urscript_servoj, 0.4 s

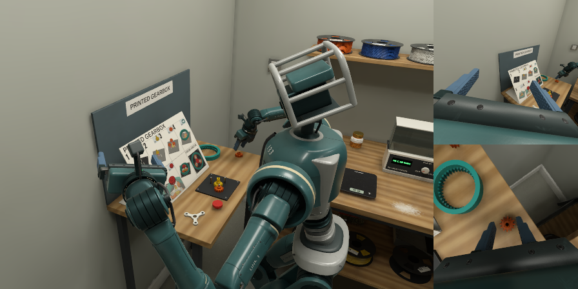R joints 74 95 -87 122 -117 64 58, 388 -457 877, 37 -17 -91, -40 -91 0, 44. L joints 20 63 47 104 -63 83 -34, 372 420 1272, 72 -69 -7, -68 -69 -24, 110. Torso joints 355. Base. Camera -56 929 1653, 34 -82 -47, -92 -39 3
servoj([1.2854, 1.6591, -1.5239, 2.1280, -2.0383, 1.1178, 1.0171]) # right
rq_move(153) # right
servoj([0.3539, 1.0934, 0.8203, 1.8118, -1.0967, 1.4514, -0.5899]) # left
rq_move(0) # left
set_torso([0.355])
set_base([0.000, 0.000, 0.0000])

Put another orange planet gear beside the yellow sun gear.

servoj([1.2681, 1.6530, -1.5381, 2.1231, -2.0630, 1.0952, 1.0319]) # right
